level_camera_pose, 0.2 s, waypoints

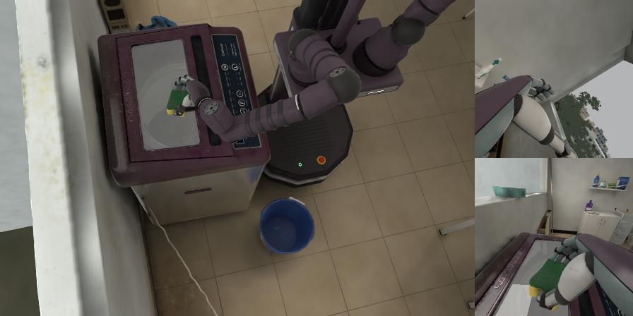R -111 1291 670, -54 83 12, 0 -14 99, 70, tips 16 0 140, 21 84 140, 4 85 140, -13 82 137, -28 82 121. L 684 831 512, -97 -10 -23, -23 1 97, 114, tips 15 24 137, 21 -109 141, 4 -109 141, -13 -110 136, -28 -111 118. Camera 2386, 7 94 34, 100 -7 0
R472823418446583512500486599070t500500500i500500500m500500500r500500500l500500500 L671708378403490477477501597114t500500500i500500500m500500500r500500500l500500500

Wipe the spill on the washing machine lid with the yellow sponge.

R481836426449584519512485598054t499504500i500498500m500498500r500498500l500501500
